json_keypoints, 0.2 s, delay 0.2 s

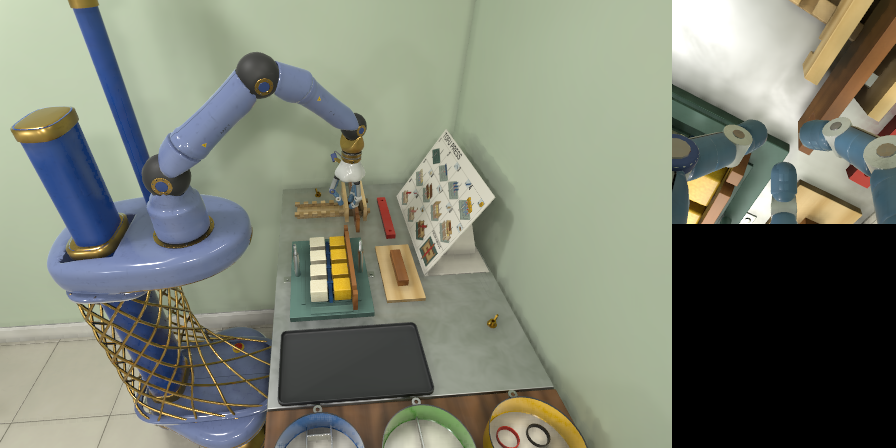R 525 157 119, -7 0 -100, 100 -2 -7, 25, tips 0 -21 147, 18 10 147, -18 10 146. Base. Camera 420 -879 817, 5 80 -60, 100 -8 -2
{"arm": {"points": [532.8, 156.9, 238.9, 502.3, 157.5, 120.6, 547.5, 156.5, 117.7], "thumb": [0.0, -21.2, 146.8], "index": [17.5, 10.2, 146.7], "middle": [-17.7, 10.1, 146.5]}, "base": [0.0, 0.0, 0.000]}

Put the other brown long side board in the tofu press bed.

{"arm": {"points": [563.1, 256.4, 236.6, 533.0, 257.5, 118.2, 578.8, 256.6, 115.5], "thumb": [0.0, -21.3, 146.8], "index": [17.9, 10.3, 146.9], "middle": [-18.2, 10.4, 147.1]}, "base": [0.2, 0.1, 0.000]}
